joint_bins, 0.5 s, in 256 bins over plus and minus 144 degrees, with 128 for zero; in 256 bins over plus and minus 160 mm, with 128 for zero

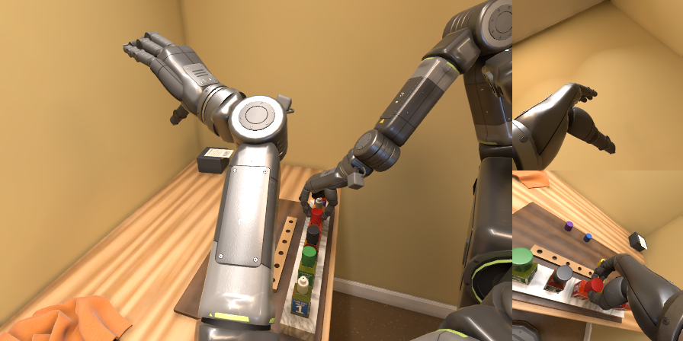R joints 166 -1 -134 124 91 -33 107, 411 17 140, 0 1 -100, 99 16 0, 22, tips 16 28 124, 24 66 126, 6 66 125, -10 43 56, -22 41 51. L joints 103 59 -55 113 20 -56 60, 603 274 488, 94 0 -34, -34 0 -94, 96, tips 15 12 123, 21 -106 124, 4 -106 125, -13 -107 122, -28 -104 102. Torso joints 173. Camera 199 528 574, 55 -68 -49, -78 -62 -2

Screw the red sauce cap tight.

108 126 144 110 142 81 162 21 128 128 128 128 128 128 128 128 128 128 128 128 128 128 128 128 128 128 128 128 128 128 255 128 128 128 128 128 128 128 128 128 128 128 128 128 128 128 129
